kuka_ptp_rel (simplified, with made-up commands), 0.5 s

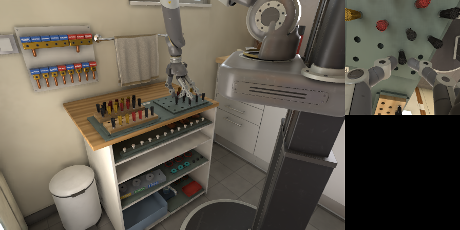R joints 8 57 -36 106 40 45 107, 464 -310 82, -5 1 -100, -97 24 5, 18, tips 0 -22 176, 30 125 157, 0 19 178, -30 122 160. Torso joints 869. Base. Camera 63 660 485, 36 -82 -45, -91 -40 1

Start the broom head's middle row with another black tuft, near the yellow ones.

PTP_REL {A1 0.23, A2 0.71, A3 0.36, A4 -0.40, A5 0.56, A6 -0.34, A7 -0.10}
GRIP(0.0)
SET_thumb({thumb_x 0.0, thumb_y 1.7, thumb_z -0.2})
SET_index({index_x 0.0, index_y -6.1, index_z 5.1})
SET_middle({middle_x 0.0, middle_y -3.3, middle_z -1.1})
SET_ring({ring_x 0.0, ring_y -4.3, ring_z 3.2})
